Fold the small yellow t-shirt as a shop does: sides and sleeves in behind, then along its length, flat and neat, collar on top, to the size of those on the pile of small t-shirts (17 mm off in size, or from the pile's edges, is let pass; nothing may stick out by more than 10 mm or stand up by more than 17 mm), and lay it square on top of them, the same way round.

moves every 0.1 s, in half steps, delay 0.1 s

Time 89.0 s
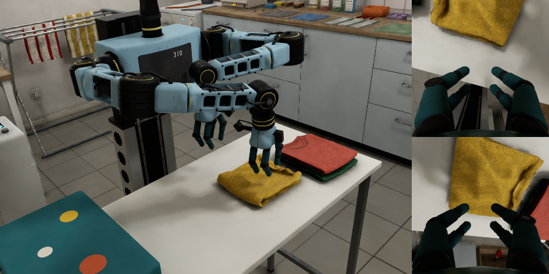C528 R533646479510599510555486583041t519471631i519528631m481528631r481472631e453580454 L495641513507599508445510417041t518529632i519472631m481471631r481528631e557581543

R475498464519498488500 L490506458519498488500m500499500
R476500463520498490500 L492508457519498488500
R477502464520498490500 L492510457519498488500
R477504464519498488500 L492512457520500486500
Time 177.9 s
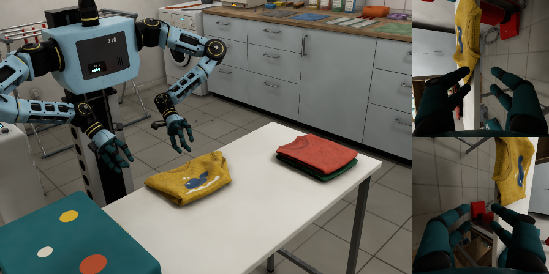C528 R423665521564565460545425451035t519475631i519525631m481525631r481474631e332596504 L470667554538539416474591531035t519525631i519474631m481474631r481526631e501609642

R545528509468498469500e562560502 L490514485495500496500
R544526511468498469500 L491514487495500496500
R544524511468498469500 L493512486495500496500
R540522513471498470500 L494514488496500497500
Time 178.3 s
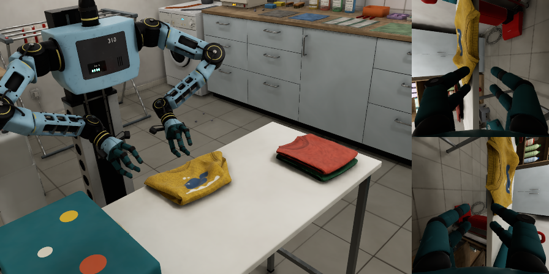C528 R431669522574545451531412465035t519475631i519525631m481525631r481474631e341606505 L469670552539536415476593528035t519525631i519474631m481474631r481526631e500612639

R539520514477498478500 L492512488496500497500
R536516513 L493510490496500497500
R531514513 L493508490496500497500
R528510511 L494508492
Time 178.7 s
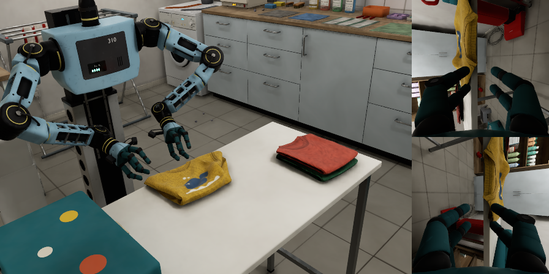C528 R437671524578533447522406474035t519475631i519525631m481525631r481474631e348613507 L468672550540534415477594527035t519525631i519474631m481474631r481526631e498614636

R518508509
hold
hold
hold
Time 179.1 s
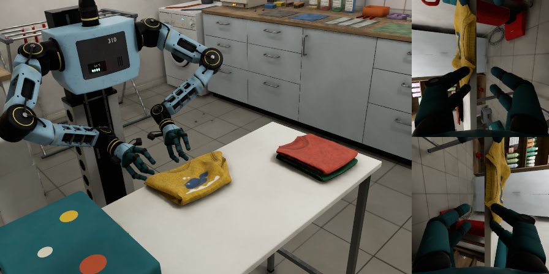C528 R439672525578533447522406474035t519475631i519525631m481525631r481474631e351614508 L467672549540533415478594526035t519525631i519474631m481474631r481526631e498615635

R507496496493500504500t500494500i500506500m500506500r500494500e515494499 L507500496493498504500t500506500i500494500m500495500r500506500e499498494
R513494491486500507500e524494499 L513500491488494506500
R520492487480502510500r500495500 L520500486482490509500i500495500
R523492488478502514500 L520500486482490509500
R523492488478504514500 L520500486480490510500
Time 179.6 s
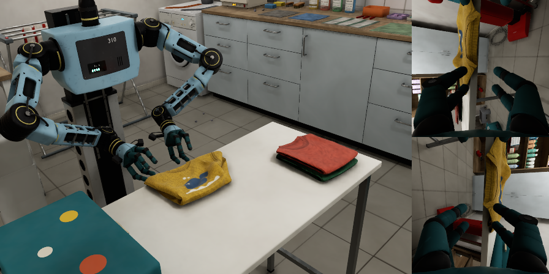C528 R442672523577532445526405481045t519469631i519531631m481530631r481469631e355614508 L470673547542529414474595519045t519531631i519469631m481470631r481531631e497616635

R521492489476502514500 L520500486481490512500m500499500
R520494487478502514500 L519500484481488512500
R520494487478502514500 L519500484483488511500
R520494486 L517500485488492506500
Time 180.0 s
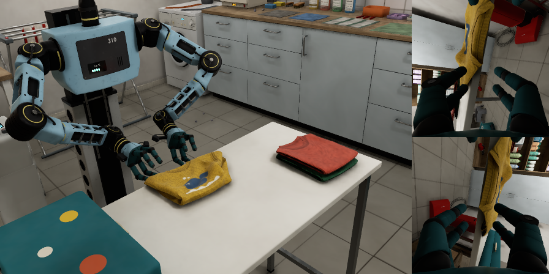C528 R445671521574530440533406493046t519469631i519531631m481531631r481469631e359614509 L473673544545523414467594507046t519531631i519469631m481469631r481531631e495618634

R518494486491502505500 L515500486493496504500
R516496483e513492500 L514498484
R517498480e513490498 L515498481
R518498478 L517498480
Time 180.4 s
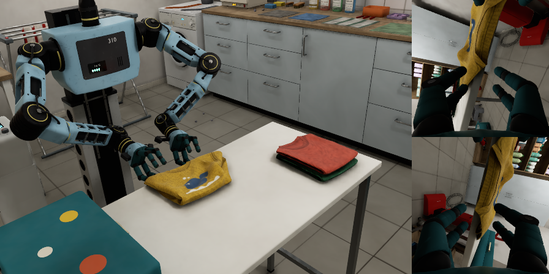C528 R449670518572529437536407498046t519469631i519531631m481531631r481469631e362613509 L476673542547520414465593502046t519531631i519469631m481469631r481531631e495619633

R518498478 L519498479
R517498480 L515498481
R514498484 L514496484
R508492489 L507492492e503492492
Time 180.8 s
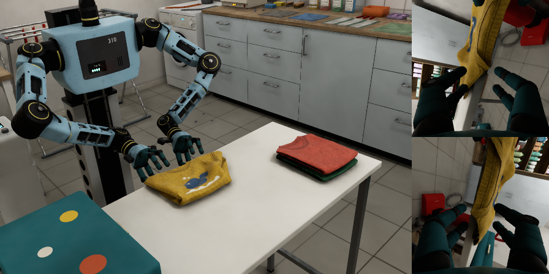C528 R452670515572529437536407498046t519469631i519531631m481531631r481469631e363612509 L479673538547520414465593502046t519531631i519469631m481469631r481531631e495618632

R504486494 L503486496
R500480500 L500480500
R498476501 L500476500
R499472503 L500474500
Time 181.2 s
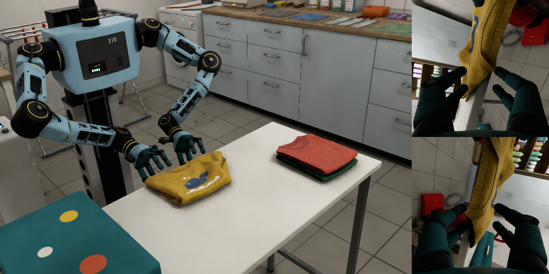C528 R453668514572529437536407498046t519469631i519531631m481531631r481469631e362611508 L480670537547520414464593502046t519531631i519469631m481469631r481531631e496616632

R498472501 L498474501
R500474500 L498476501
R498478501e502486495 L499478503
hold
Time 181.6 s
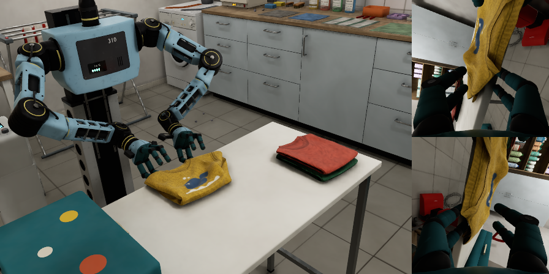C528 R453664514572529437536407498046t519469631i519531631m481531631r481469631e361609507 L480667537547520414464593503046t519531631i519469631m481469631r481531631e497615633

hold
L498496501
hold
hold
hold
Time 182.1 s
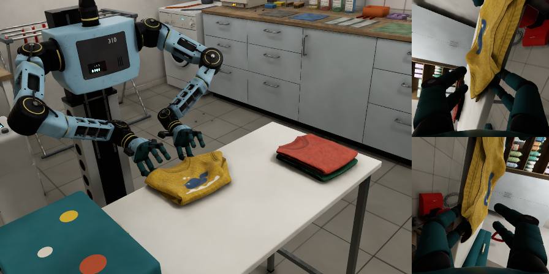C528 R453663514572529437536407498046t519469631i519531631m481531631r481469631e362608507 L480665537547520414465593502046t519531631i519469631m481469631r481532631e497615633

R498502501t500505500i500495500m500495500r500505500 L498502501t500495500i500505500m500505500r500495500
R496504502 L496504500
R496506500t500505500i500495500 L496506500t500495500m500505500r500495500
R496506500t500505500i500494500m500495500r500505500 L496506500t500495500i500505500m500506500r500494500
R496508500t500505500i500494500m500495500r500505500 L496506500t500495500i500505500m500506500r500494500
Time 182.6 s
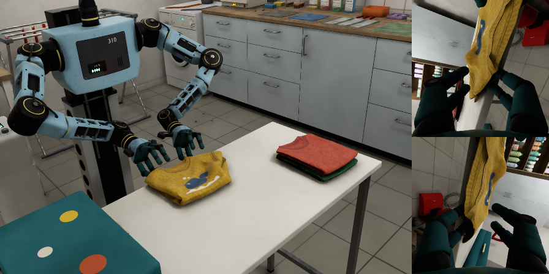C528 R452664514572529437536407498035t519475631i519526631m481526631r481474631e362608507 L479666537547520414464593502036t519525631i519474631m481474631r481527631e497615633

R496508502t500505500i500494500m500495500r500505500 L496506500t500495500i500505500m500506500r500494500
R496506502t500505500i500494500m500495500r500505500 L496506502t500495500i500505500m500506500r500494500
R496506502t500505500i500494500m500495500r500505500 L496506502t500495500i500505500m500506500r500494500
R496506500t500505500i500494500m500495500r500505500 L496506502t500495500i500505500m500506500r500494500
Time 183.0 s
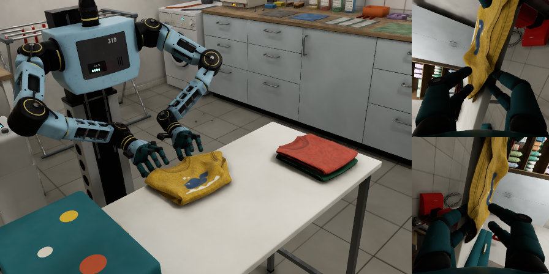C528 R452665514572529437536407498022t519481631i519519631m481520631r481479631e361609507 L479667537547520414464593502024t519519631i519479631m481481631r481522632e496616633

R496506500t500505500i500494500m500495500r500505500 L496506500t500495500i500505500m500506500r500494499
R496506500t500505500i500494500m500495500r500505500 L496506500t500495500i500505500m500506500r500493499e497500490
R496506502t500505500i500494500m500495500r500505500 Lt500495500i500505500m500506500r500494499
R495506503t500505500i500494500m500495500r500505500 L496504502t500495500i500505500m500506500r500495500
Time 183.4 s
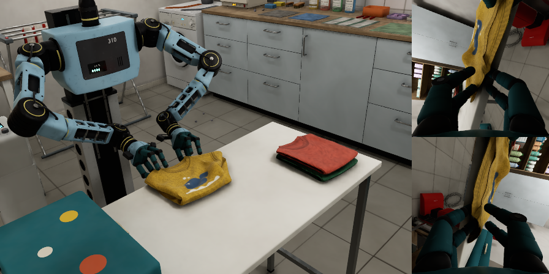C528 R451666513572529437536407498010t519487631i519512631m481515631r481485631e361610507 L478668537547520414465593502012t519513631i519485631m481488631r481517631e496616632

Rt500505500i500494500m500495500r500505500 L496504502t500495500i500505500m500506500r500495500
R496504502t500505500i500494500m500495500r500505500 Lt500495500i500505500m500506500r500495500
Rt500505500i500494500m500495500r500505500 L498502501t500495500i500505500m500506500r500495500
Rt500506500i500494500m500495500r500505500 Lt500495500i500505500m500506500r500494500
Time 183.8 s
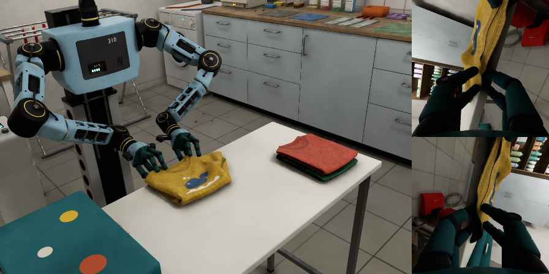C528 R451667514572529437536407498000t519491632i519508632m481510632r481489632e361610507 L478669537547520414464593502001t519507631i519490631m481495632r481512631e496617631

Rt500507499i500492499m500494500r500506500 Lt500495500i500505500m500506500r500494500
Rt500503499i500496498m500493499r500507499 L500500500t500494499i500506499r500494499
Rm500492499r500508499 Lt500493499i500508499r500493499
Rt500505498i500493497m500495498r500505498 Lt500498499i500503499r500492499
Rt500517492i500475487m500477488r500523488 Lm500504498
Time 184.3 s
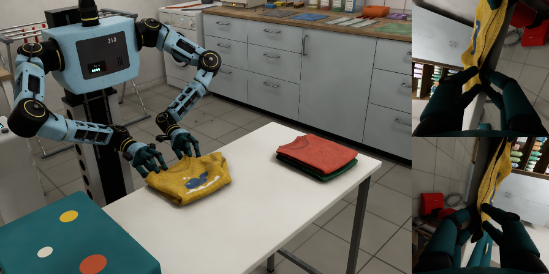C528 R451667514572529437536407498000t519492632i519508633m481509633r481490633e361610507 L478669538547520414465593502001t518506633i519489633m481495633r481510633e496617631

Rt500528483i500459471m500462472r500539472 Lt500498498r500491498
Rt500535474i500452455m500454457r500547457 Lt500495498i500507497m500506497r500494497
Rm500454457 Lt500483492i500525488m500525486r500476487
Lt500472482i500540472m500539469r500461471
Rm500455458 Lt500465473i500548457m500547454r500454457
Rt500532476i500452455r500545458 Lm500545455
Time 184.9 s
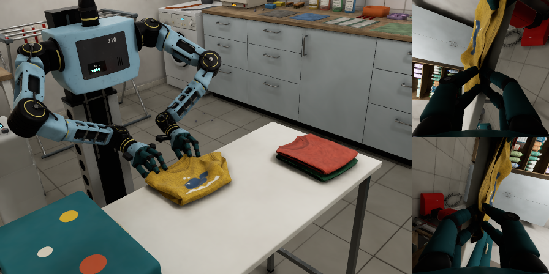C528 R451667514572529437536407498000t519495631i519507633m481508632r481492632e361610507 L478669538547520414465593502000t519506632i519491632m481497632r481506631e496617631

Lt500465474r500456459
Lm500544456
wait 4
R496484502 L498486501
R495472503 L496472505
R498464501504500500500 L499464503503502501500
R502466499510500497500 L500464500508504498500
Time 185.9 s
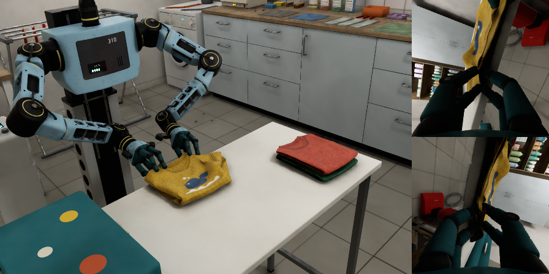C528 R451664514572530438536407497000t519495631i519507633m481508632r481492632e360609507 L478666538547521414464593503000t519506632i519491632m481498632r481506631e497615632

R504466495516500496500e487474488 L504462495513506498500t500467476i500545461m500542460r500458463
R507464492520500494500e485470488 L508458489517508498500t500472482i500540471m500537470r500463473
R508460489522498495500 L512454487520510499500t500477487i500533479m500531479r500470481
R511456486524498494500 L513452486521510498500t500481490i500528484m500526484r500475485
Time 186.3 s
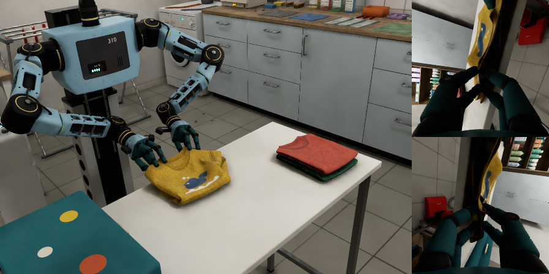C528 R452658512573534441534407488000t519495631i519507633m481508632r481492632e357604505 L479660536544528415465593512000t519506632i519490633m481497632r481507632e500609634

R509456487525498496500 L511450486521510498500e521442503
R511454486527500495500 L511448486521510498500m500526483
R510456488525500496500 L511448486521510498500
R510460488524500494500 L512452487520510499500
